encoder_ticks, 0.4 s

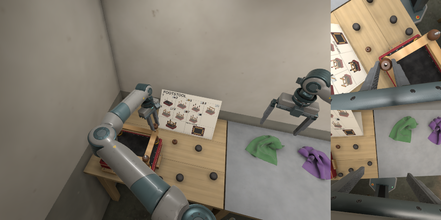R joints 113 9 -90 80 -68 97 -108, 602 32 516, 0 0 -100, 0 -100 0, 128. L joints 91 78 -96 81 -74 87 -100, 518 606 269, -5 -25 -97, -98 20 0, 35. Torso joints 839. Base. Camera -44 301 1176, 59 25 -76, 42 -91 3
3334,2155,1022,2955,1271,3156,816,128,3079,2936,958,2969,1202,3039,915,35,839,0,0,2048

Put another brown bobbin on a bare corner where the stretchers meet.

3334,2155,1022,2955,1271,3156,816,128,3069,2935,956,2969,1202,3027,913,25,839,0,0,2048
